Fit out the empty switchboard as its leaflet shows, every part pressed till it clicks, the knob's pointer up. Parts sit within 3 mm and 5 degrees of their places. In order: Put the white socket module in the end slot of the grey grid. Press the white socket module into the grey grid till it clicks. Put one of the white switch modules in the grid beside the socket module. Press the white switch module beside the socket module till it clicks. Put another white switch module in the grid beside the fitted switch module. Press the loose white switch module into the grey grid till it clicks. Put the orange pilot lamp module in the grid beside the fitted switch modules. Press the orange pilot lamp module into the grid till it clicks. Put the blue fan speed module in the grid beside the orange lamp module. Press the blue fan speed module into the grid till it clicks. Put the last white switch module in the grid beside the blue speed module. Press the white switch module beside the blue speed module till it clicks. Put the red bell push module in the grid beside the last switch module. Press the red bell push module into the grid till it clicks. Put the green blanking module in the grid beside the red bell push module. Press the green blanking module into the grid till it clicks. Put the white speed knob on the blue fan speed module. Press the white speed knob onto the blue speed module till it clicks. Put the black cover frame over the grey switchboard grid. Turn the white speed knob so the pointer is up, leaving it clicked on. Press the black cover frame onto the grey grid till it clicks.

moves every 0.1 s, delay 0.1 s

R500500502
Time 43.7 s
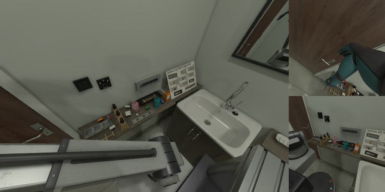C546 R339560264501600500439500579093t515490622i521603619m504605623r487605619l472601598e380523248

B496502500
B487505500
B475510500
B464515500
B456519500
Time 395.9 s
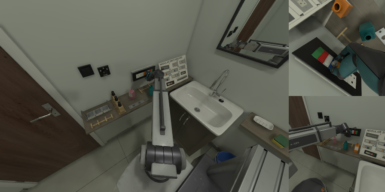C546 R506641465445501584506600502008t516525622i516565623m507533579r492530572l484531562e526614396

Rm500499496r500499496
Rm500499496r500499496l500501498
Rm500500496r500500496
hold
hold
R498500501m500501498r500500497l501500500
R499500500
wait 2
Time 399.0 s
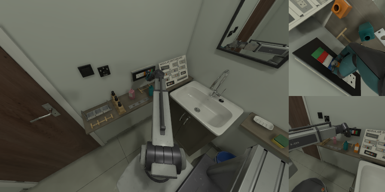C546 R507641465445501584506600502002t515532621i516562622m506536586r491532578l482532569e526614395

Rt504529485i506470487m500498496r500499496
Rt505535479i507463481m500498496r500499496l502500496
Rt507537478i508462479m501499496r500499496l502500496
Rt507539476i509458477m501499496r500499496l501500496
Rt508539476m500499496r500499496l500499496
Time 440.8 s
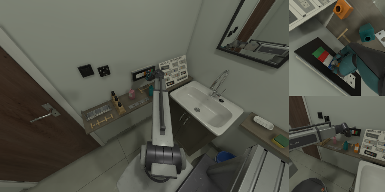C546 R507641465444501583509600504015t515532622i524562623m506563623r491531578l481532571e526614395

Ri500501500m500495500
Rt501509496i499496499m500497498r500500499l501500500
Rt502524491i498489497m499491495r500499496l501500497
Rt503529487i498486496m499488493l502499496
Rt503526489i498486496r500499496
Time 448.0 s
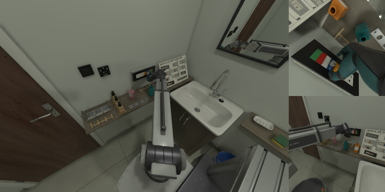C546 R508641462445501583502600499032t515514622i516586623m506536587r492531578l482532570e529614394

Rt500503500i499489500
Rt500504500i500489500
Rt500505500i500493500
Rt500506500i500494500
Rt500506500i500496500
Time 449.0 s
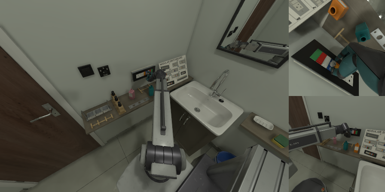C546 R508641462445501583502600499009t515527622i515565622m506536587r492531578l482532570e529614394

Rm500500501l500500501
Ri499507501r500501501
Ri500503500
Ri500501500
R499501501
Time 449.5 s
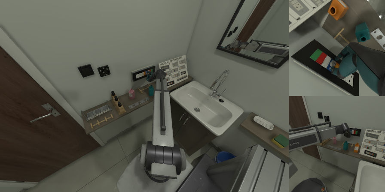C546 R508641462445501583502600499010t515527622i515568623m506536587r491532578l482532570e529614394

R497501504
R495501506
R495501506
R496501506
R496500506
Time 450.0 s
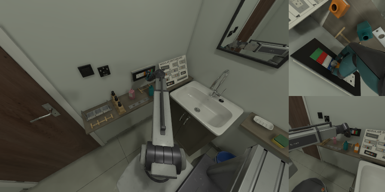C546 R507642464445501583502600499010t515527622i515568623m506536587r491532578l482532570e528614396

R496500505
R495500506t500501500
R494501508t500503500i500499500
R493502510t501513497i501488498m500499497r500499497l501500498
R492502511t503523492i503477494m500498496r500499496l502499496
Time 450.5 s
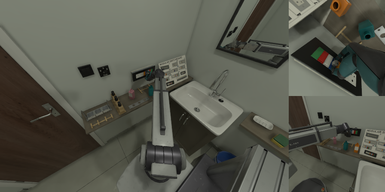C546 R506641466445500583501600500009t514528621i515568623m506536587r491532578l482532570e526614398

R492502511t504529489i504472491m500498496r500499496
Rt504526490i504475492m500498496r500499496l502499496
Rt503519494i504478494m501498496r500499496l501499496
Rt503516495i503480495m501499496r500499496l501499496
Rt503513496i503483496m500499496r500499496l501500496
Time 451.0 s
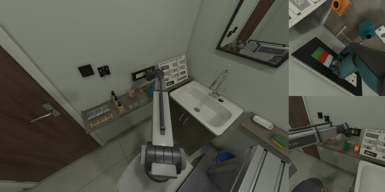C546 R508641467445500584501600500001t515533619i516567623m507533580r492530573l483530564e528614399

Rt502510498i502486497m500499496r500499496l501500497
Rt501507499i501489498m500499496r500499496l501500497
Rt501505500i501491498m500499496r500499496
Rm500499496r500499496l500500498
R495502507t501506499i501490498m500500496r500500496l500501499
R498502503t502511497i502484496l500501499
R500501500t503520493i504475493m500501498
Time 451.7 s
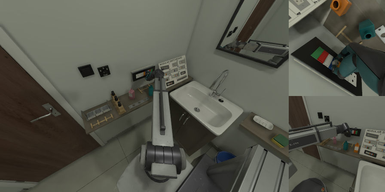C546 R508641466445500584501600500001t515533619i516566623m507532572r492528566l483530557e528614399

R501500497t503523491i504473491r500501497
R502500497499500500500i503475492
R503500498t502519493i501478493m500500499
R502500499t503512496i501490497m500499498r500499498l500500499
Rt502503500i500499500m500499497r500499497l500500497
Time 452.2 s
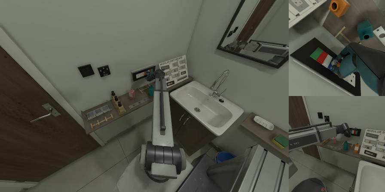C546 R507642464445501583501600500000t514534620i516561622m507533570r492529564l483531556e527614396

Rt501495502i499507501m500501500r499500499l501500501
Rm500501507r499501504l501500507
Rm500502511r499501508l500500510
Ri500499500m499502511r499501508l500501510
Rt500498500i500499500m499503511r499502509l499502510
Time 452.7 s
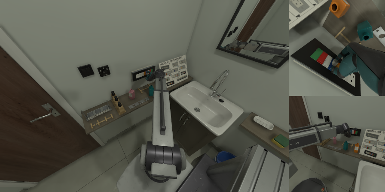C546 R507642464445501583501600499007t515529622i515568623m507533577r492529570l483531562e527614396

Rr500502507
Rt500499500i500501500r500501503l500500504
Rt500502500i500498500m500501502r500500501l500500502
Rt501505500i501494499
Rt500505500
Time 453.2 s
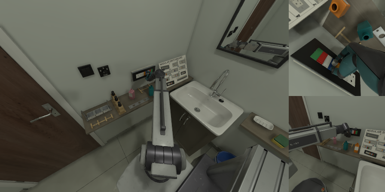C546 R507642464445501583501600499007t515529622i515566623m506536586r491531578l482532570e527614396

Rt500505500i500497500
Rt500502499i499503500
Rt501506498i500498500m500499498r500499497l501500499
Rm500498496r500499496l502499496
Rt501507498i501494499m500498496r500499496
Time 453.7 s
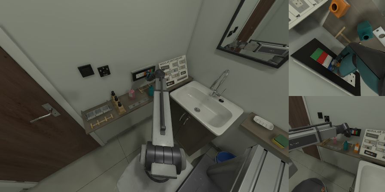C546 R507641464445501583501600499002t515533622i515564622m506536586r491531577l482532569e527614396

Rt501508498i501494499m500498496r500499496l502499496
Rm500498496r500499496l501500497
Rt501509498i501494499m501499496r500499496l501500497
Rm501499496r500499496l501500497
Rt501509497m500499496r500499496l501500497
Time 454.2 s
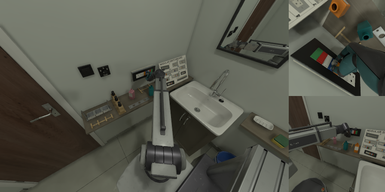C546 R507641464445501583501600499000t515533622i516563622m507533579r491529572l483531563e527614396

Rt501510497i501494499m500499496r500499496
Rm500499496r500499496l500500498
Ri501493499m500500497r500500496l500500498
Rm500500497
Rt502511496m500500497r500500497l501501499
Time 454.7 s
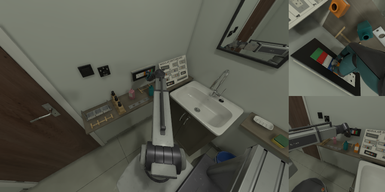C546 R507641464445501583501600499000t515533622i516562622m507532573r492528567l483530559e527614396

Rr500500497l501501499
Ri501493498m500500498
Ri501492498
Rt502513496i501490498r500501498
R499500501t502514495i501489498
R499500502t502515495i501488497
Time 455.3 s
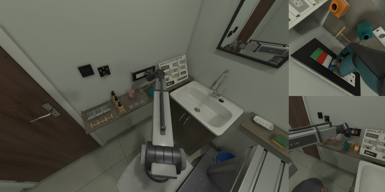C546 R507641464445501583501600499000t515534622i516563622m507532570r492528565l483531557e527614396

hold
R498500502499500501500
R498500503496500506500
R498500503492500512500
R499501502490500515500
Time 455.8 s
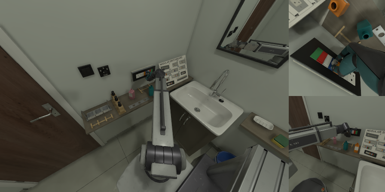C546 R506641465445501583498600497000t515534622i516563622m507532570r492529564l483531557e528614397

R499501501489500516500
R500501501489500516500
R500501501489500516500
R500501501489500516500
R500501501490500516500
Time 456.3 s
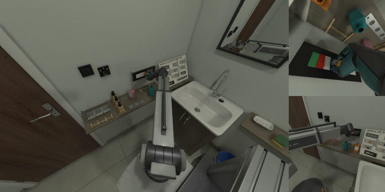C546 R506641465445501584469593479000t514534622i516562622m507532570r492529564l483531557e534614403

R500501501490499516500
R500501501490499515500t504515494
R500501501492500511500
R499501501496500506500
R499501501498500503500
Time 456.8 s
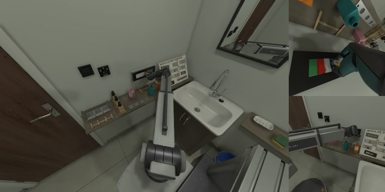C546 R506641465445501584447577464000t514534622i516562622m507532570r492529564l483531557e540617407

R499501502
hold
hold
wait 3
R499501501
R499500501t503511496i501492498
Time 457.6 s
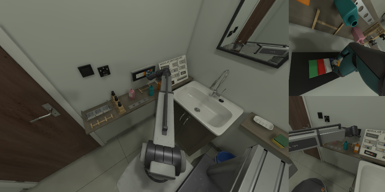C546 R506641465445501584445575463000t515534622i516562622m507532570r492529564l483531557e541617408

Rt501504499i500497500r500500499
Rt500499500i500501500r500500499
Rr499500500
Rt500498500r499500500
Ri500501500r500500499
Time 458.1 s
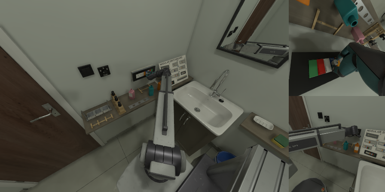C546 R506641465445501584445575463000t514533622i515564623m507532570r492529565l483531557e541617408

Rt500496500i500503500r500500499
Rt501495500i500504500
Ri500502500
R500500500t501494501
hold
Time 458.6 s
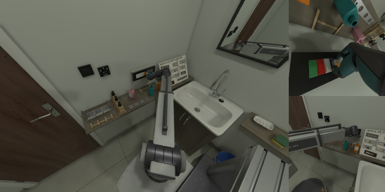C546 R506641465445501584445575463003t514532621i516567623m507532570r492529565l483531557e541617408

Rt501494501i500499500
Rt502491501i500501500m500500503r500500502l500500502
Rt502488501i500503500m500499506r500500503l500499505
R500500500t502488502m500502510r499502509l500500505
R501501499t502488502m500502507l499501507
R502501499501500499500t503488502i499501500m500501504r499501506l500500505
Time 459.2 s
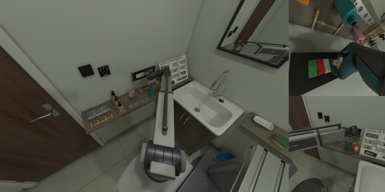C546 R506641465445501583445575463008t514527621i516569623m507532576r492529569l483531561e541617407

R502500500504500494500i499501500m499501503r500501505l500501507
R500500500508500488500t501500500m499501503r500501503
R499500500510500485500t499506499m500501503r500501502
R499500500510500484500t498507499m500501503l500501502
R499500500510500484500t499505500m500501503l500501502
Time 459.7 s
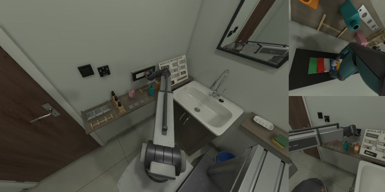C546 R507641464445501583456585471018t516519622i515571623m506534583r491531578l482532569e538616404

R499500500510500485500m500501503
R499500501510500485500m500501502
R499501501510500485500m500502502l500500501
R499501500510500485500
R499500500510501485500
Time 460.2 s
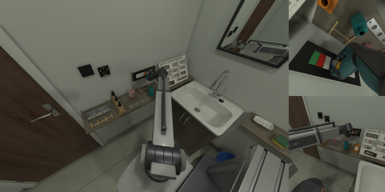C546 R507641464444501583483598488014t515524622i515571623m507536586r491532578l482533570e532614399

R499500500510501485500
R499500500509500485500
R499501501509500485500
R499500501510500485500
R499500500510500485500
